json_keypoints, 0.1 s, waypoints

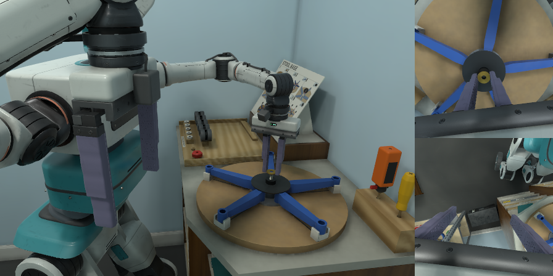R 300 -330 1122, 0 0 -100, 0 100 0, 128. L 493 187 897, 1 0 -100, -97 26 -1, 28. Base. Camera 481 -667 1350, -20 90 -39, 98 22 0
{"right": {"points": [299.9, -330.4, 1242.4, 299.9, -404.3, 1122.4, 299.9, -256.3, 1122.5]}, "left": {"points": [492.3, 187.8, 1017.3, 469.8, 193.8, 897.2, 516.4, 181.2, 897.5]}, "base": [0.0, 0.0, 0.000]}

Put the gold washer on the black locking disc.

{"right": {"points": [299.8, -330.3, 1242.0, 299.7, -404.2, 1121.9, 299.8, -256.2, 1122.0]}, "left": {"points": [493.3, 187.3, 1013.8, 484.1, 190.7, 893.7, 503.7, 185.3, 893.8]}, "base": [0.5, -0.1, 0.000]}
